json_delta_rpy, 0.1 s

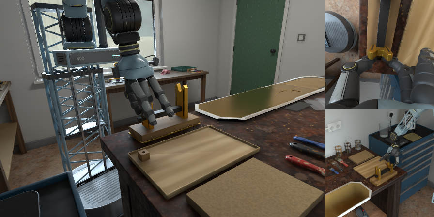R 685 -95 998, 4 11 -99, 99 -11 3, 12, tips 0 -19 176, 30 113 167, 0 16 179, -30 106 171. Camera 1173 -465 1203, -69 66 -32, 70 71 -4

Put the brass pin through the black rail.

{"arm": {"grip": 0.18, "thumb": {"thumb_x": 0.0, "thumb_y": -3.6, "thumb_z": 0.0}, "index": {"index_x": 0.0, "index_y": 4.3, "index_z": -3.5}, "middle": {"middle_x": 0.0, "middle_y": 3.4, "middle_z": 0.0}, "ring": {"ring_x": 0.0, "ring_y": 7.0, "ring_z": -5.0}}}
